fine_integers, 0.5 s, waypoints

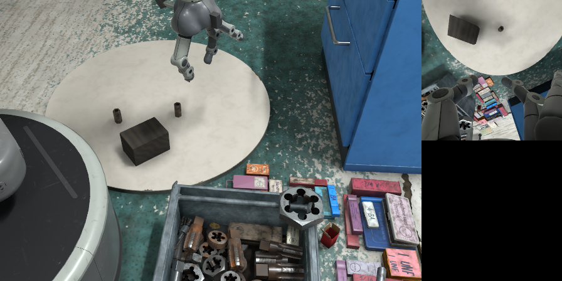R 619 32 296, 7 -1 -100, 97 25 6, 50, tips 0 -42 176, 30 125 157, 0 31 178, -30 125 157. Camera 102 -667 929, 43 55 -72, 78 -62 0
61865,3204,29602,18833,24396,508,4994,0,-4191,17643,3034,12479,15690,0,3133,17809,-3034,12479,15690

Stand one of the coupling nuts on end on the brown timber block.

62779,10465,28003,22983,20397,609,2906,0,-2761,17401,3034,12188,15932,0,1735,17484,-3034,12188,15932
